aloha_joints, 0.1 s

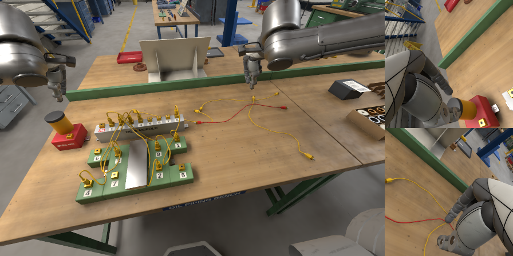R joints 110 80 -105 127 69 -70 76, 615 -305 244, -5 -17 -98, 100 -9 -3, 13, tips 15 30 134, 17 71 136, 7 47 80, -11 44 72. L joints 91 80 -82 125 63 -87 71, 623 352 253, -5 30 -95, -98 -18 0, 13, tips 15 -30 134, 17 -71 135, 7 -47 80, -11 -43 71. Torso joints 687. Base. Head -9 46. Camera 135 -12 536, 69 -11 -72, -15 -99 0
[1.593, 1.404, -1.432, 2.179, 1.100, -1.510, 1.232, 0.12, 0.015, -0.030, 0.134, 0.017, -0.071, 0.135, 0.007, -0.047, 0.080, -0.011, -0.043, 0.071, 1.927, 1.401, -1.837, 2.219, 1.199, -1.213, 1.325, 0.12, 0.015, 0.030, 0.134, 0.017, 0.071, 0.136, 0.007, 0.047, 0.080, -0.011, 0.044, 0.072, 0.687, 0.000, 0.000, 0.000, -0.151, 0.801]

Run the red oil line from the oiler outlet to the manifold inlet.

[1.594, 1.404, -1.431, 2.179, 1.101, -1.511, 1.231, 0.12, 0.016, -0.030, 0.134, 0.016, -0.071, 0.135, 0.007, -0.047, 0.080, -0.011, -0.043, 0.071, 1.942, 1.393, -1.873, 2.192, 1.147, -1.300, 1.320, 0.12, 0.016, 0.030, 0.134, 0.016, 0.071, 0.136, 0.007, 0.047, 0.080, -0.011, 0.044, 0.072, 0.686, 0.000, 0.000, 0.000, -0.152, 0.801]
